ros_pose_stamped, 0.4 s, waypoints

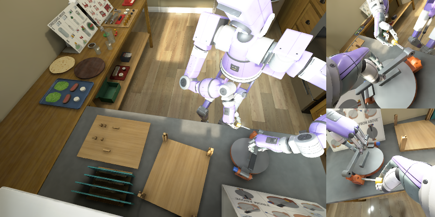R 301 185 836, -29 59 -76, 95 10 -29, 7, tips 14 31 124, 15 62 125, 7 45 63, -10 43 56. L 387 311 864, 8 -1 -100, -9 100 -1, 11, tips 15 -33 124, 21 -60 125, 4 -59 125, -13 -58 121. Base. Camera 855 158 1654, -39 -39 -83, -63 77 -7
right_pose: {position: {x: 0.3011, y: 0.1854, z: 0.8363}, orientation: {x: -0.663, y: -0.662, z: -0.112, w: 0.331}}
right_gripper: {position: 0.0075}
right_thumb: {thumb_x: 0.0144, thumb_y: 0.0309, thumb_z: 0.1238}
right_index: {index_x: 0.0153, index_y: 0.0621, index_z: 0.1252}
right_middle: {middle_x: 0.0068, middle_y: 0.0447, middle_z: 0.0626}
right_ring: {ring_x: -0.0103, ring_y: 0.0430, ring_z: 0.0559}
left_pose: {position: {x: 0.3871, y: 0.3113, z: 0.8645}, orientation: {x: -0.044, y: 0.998, z: -0.005, w: 0.039}}
left_gripper: {position: 0.0114}
left_thumb: {thumb_x: 0.0153, thumb_y: -0.0329, thumb_z: 0.1241}
left_index: {index_x: 0.0211, index_y: -0.0598, index_z: 0.1252}
left_middle: {middle_x: 0.0041, middle_y: -0.0587, middle_z: 0.1247}
left_ring: {ring_x: -0.0127, ring_y: -0.0582, ring_z: 0.1210}
base: {forward: 0.0000, left: 0.0000, turn_left: 0.000}

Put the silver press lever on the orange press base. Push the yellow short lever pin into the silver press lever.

right_pose: {position: {x: 0.2987, y: 0.1962, z: 0.8264}, orientation: {x: -0.663, y: -0.662, z: -0.113, w: 0.331}}
right_gripper: {position: 0.0000}
right_thumb: {thumb_x: 0.0162, thumb_y: 0.0434, thumb_z: 0.1200}
right_index: {index_x: 0.0176, index_y: 0.0481, index_z: 0.1203}
right_middle: {middle_x: 0.0068, middle_y: 0.0448, middle_z: 0.0625}
right_ring: {ring_x: -0.0102, ring_y: 0.0430, ring_z: 0.0558}
left_pose: {position: {x: 0.3867, y: 0.3107, z: 0.8589}, orientation: {x: -0.045, y: 0.998, z: -0.004, w: 0.039}}
left_gripper: {position: 0.0000}
left_thumb: {thumb_x: 0.0144, thumb_y: -0.0447, thumb_z: 0.1203}
left_index: {index_x: 0.0207, index_y: -0.0539, index_z: 0.1235}
left_middle: {middle_x: 0.0044, middle_y: -0.0529, middle_z: 0.1218}
left_ring: {ring_x: -0.0126, ring_y: -0.0570, ring_z: 0.1205}
base: {forward: 0.0002, left: -0.0002, turn_left: 0.000}
